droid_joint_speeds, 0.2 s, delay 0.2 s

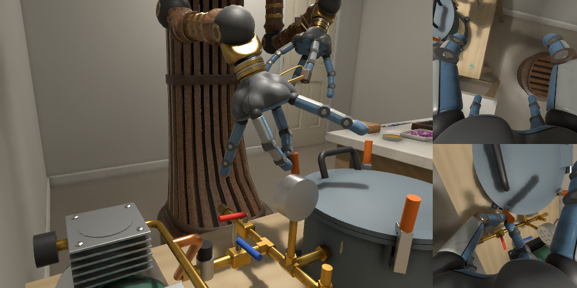R joints 21 24 -20 62 25 -63 49, 797 -270 828, 37 24 -90, 54 -84 0, 1, tips 0 -10 178, 146 0 158, 1 10 178, -146 0 158. L joints -29 -9 16 118 29 -94 77, 484 39 963, 11 -48 -87, -55 -76 34, 195, tips 0 110 179, 110 0 179, 0 -110 179, -110 0 179. Torso joints 585. Camera 1227 -660 1011, -85 46 -26, 47 88 1

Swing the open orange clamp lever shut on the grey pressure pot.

[0.05, -0.06, 0.01, 0.13, -0.02, -0.08, -0.02, 0.94, 0.000, -0.036, -0.003, 0.000, 0.000, 0.000, -0.002, 0.039, 0.000, 0.000, 0.000, 0.000, 0.00, 0.00, 0.00, 0.00, 0.00, 0.00, 0.00, 0.00, 0.000, 0.000, 0.000, 0.000, 0.000, 0.000, 0.000, 0.000, 0.000, 0.000, 0.000, 0.000, 0.000]
